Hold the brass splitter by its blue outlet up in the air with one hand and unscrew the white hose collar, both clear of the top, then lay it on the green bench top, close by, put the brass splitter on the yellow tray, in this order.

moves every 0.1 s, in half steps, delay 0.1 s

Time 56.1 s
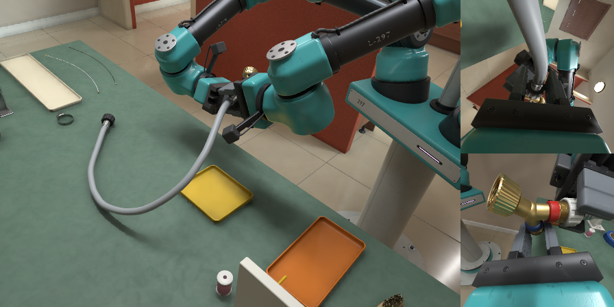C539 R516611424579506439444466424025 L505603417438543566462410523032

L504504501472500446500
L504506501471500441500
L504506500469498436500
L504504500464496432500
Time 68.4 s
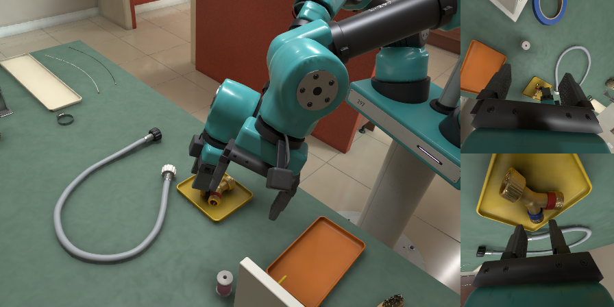C539 R492641398468594490510493401040 L511602346468593483408474530085

R536424517
R535440520
R531462521
R519482512
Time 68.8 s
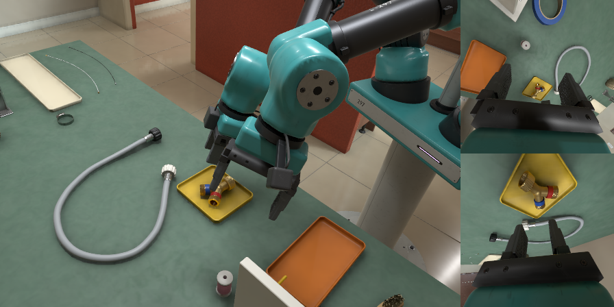C539 R499627402468594490510493401040 L511602346468593483408474530085

hold
hold
hold
hold
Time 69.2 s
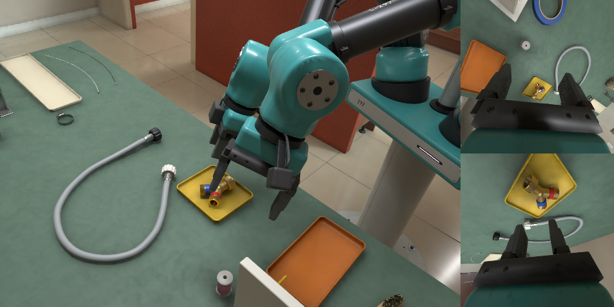C539 R501625403468594490510493401040 L511602346468593483408474530085

hold
hold
hold
hold
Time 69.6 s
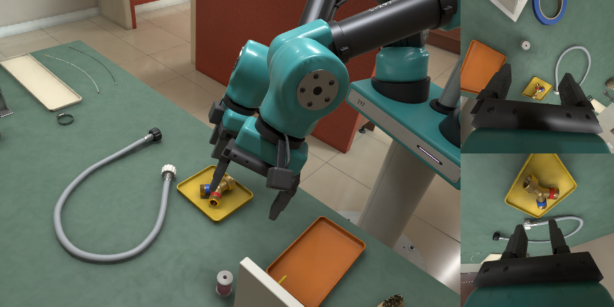C539 R501625403468594490510493401040 L511602346468593483408474530085

done
